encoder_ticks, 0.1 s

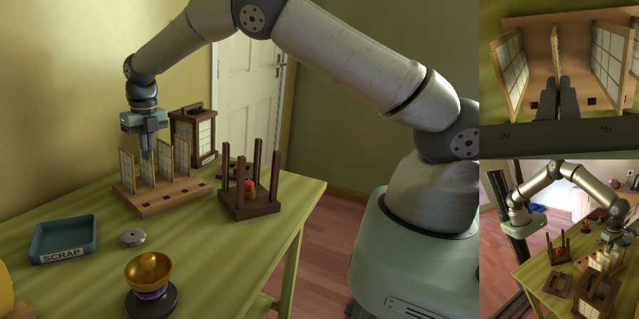R joints -21 57 -29 67 27 63 9, 695 63 117, 0 0 -100, -32 -95 0, 3. Torso joints 524. Base. Camera 122 605 442, 43 -81 -40, -87 -49 4
1812,2694,1716,2809,2357,2763,2149,3,524,0,0,2048

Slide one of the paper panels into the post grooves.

1812,2692,1715,2809,2357,2764,2150,0,524,0,0,2048
